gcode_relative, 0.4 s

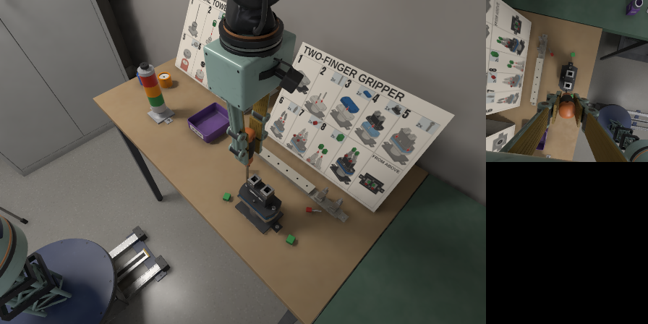R 687 -457 238, -2 0 -100, -100 -6 2, 31. Base. Camera 429 -722 687, 40 44 -80, 73 -69 -1

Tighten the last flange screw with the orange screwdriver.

G91 G1 X-0.9 Y0.8 Z0.0 A-0.1 B0.3 C-27.3 S0.0
